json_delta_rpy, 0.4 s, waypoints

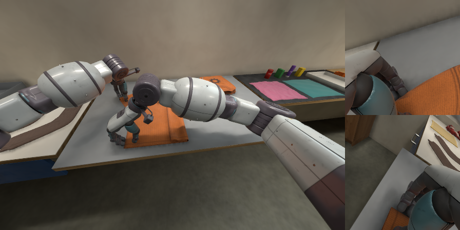R 577 133 820, 1 -1 -100, 1 100 -1, 28, tips 21 34 153, 30 82 154, 6 84 154. L 921 207 821, 0 -1 -100, -84 -55 0, 30, tips 21 -32 153, 29 -82 154, 6 -82 154. Base. Head -8 42. Camera 262 -12 1226, 74 -11 -67, -14 -99 0

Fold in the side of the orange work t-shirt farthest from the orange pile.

{"right": {"position": {"x": 1.0, "y": -4.7, "z": -3.1}, "rotation": {"roll": 0.1, "pitch": 0.1, "yaw": 0.0}, "grip": 0.00, "thumb": {"thumb_x": 2.5, "thumb_y": 26.4, "thumb_z": -7.6}, "index": {"index_x": 0.0, "index_y": -17.5, "index_z": -4.4}, "middle": {"middle_x": 0.4, "middle_y": -10.6, "middle_z": -2.9}}, "left": {"position": {"x": -2.1, "y": -1.3, "z": -2.0}, "rotation": {"roll": 0.1, "pitch": 0.0, "yaw": 0.0}, "grip": 0.17, "thumb": {"thumb_x": 0.0, "thumb_y": -4.2, "thumb_z": 0.0}, "index": {"index_x": 0.0, "index_y": 5.2, "index_z": 0.0}, "middle": {"middle_x": 0.0, "middle_y": 5.4, "middle_z": 0.0}}, "head": {"pan": -0.1, "tilt": 0.0}}
